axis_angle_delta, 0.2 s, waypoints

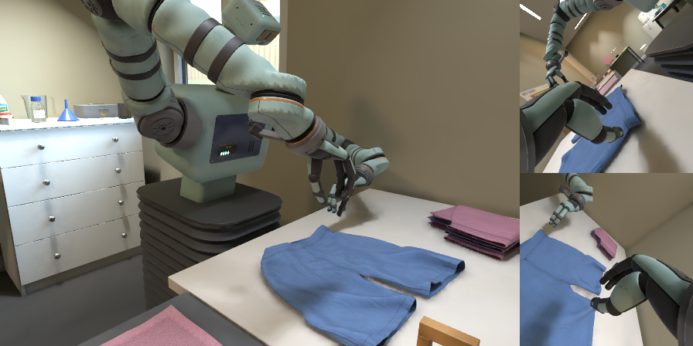R 512 -141 194, 4 14 -99, 30 94 14, 25, tips 13 20 104, 17 58 105, 3 58 105. L 371 125 63, 0 -49 -87, 0 87 -49, 34, tips 12 -17 104, 18 -63 106, 4 -63 105. Base. Camera 800 -628 366, -66 71 -23, 73 69 1

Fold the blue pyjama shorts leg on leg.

right position: 0.0 0.0 0.0; gripper: 2.5; thumb: 0.0 0.0 0.0; index: 0.0 0.0 0.0; middle: 0.1 0.1 0.0
left position: -0.5 -0.4 -0.6; rotation: -0.34 0.04 -0.94 2.1; gripper: 3.4; thumb: 0.0 0.0 0.0; index: 0.0 0.0 0.0; middle: 0.0 0.0 0.0
base: 0.0 0.0 0.0
